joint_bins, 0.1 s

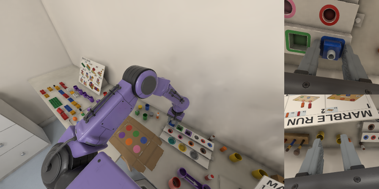R joints 170 -19 -29 112 48 -83 -22, 417 -339 319, 0 1 -100, -18 98 1, 33. L joints 124 -7 19 82 -4 -51 41, 547 82 55, 0 0 -100, 3 100 0, 41. Torso joints 714. Base. Head 35 42. Camera 119 48 657, 61 43 -67, 57 -82 0

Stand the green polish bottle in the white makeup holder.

128 128 128 128 128 128 128 89 133 132 130 131 127 125 130 110 128 128 128 128 128 128
